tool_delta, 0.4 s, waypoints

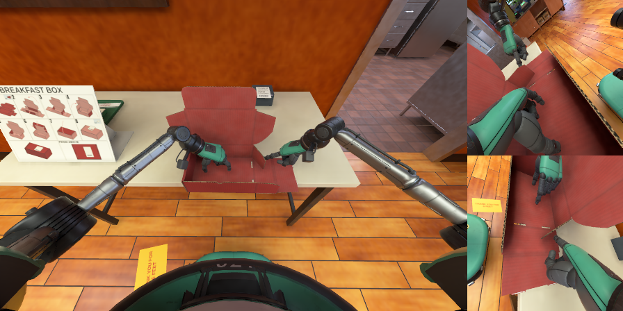R 215 504 333, 23 96 -17, -77 28 58, 0, tips 26 84 88, 27 146 94, 5 41 64, -10 38 59, -21 38 54. L -66 532 346, 0 100 1, -100 0 -7, 55, tips 15 1 124, 15 -94 125, 6 -44 74, -10 -41 66, -21 -39 60. Base. Head 0 48. Camera 1348, 0 79 62, 100 0 0

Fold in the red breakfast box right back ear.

R560528495504506521500t500500500i501501499m500499501r500500500l500500500 L504504515503502499485t509496501i500503500m500500500r500500500l500500499 B500500500
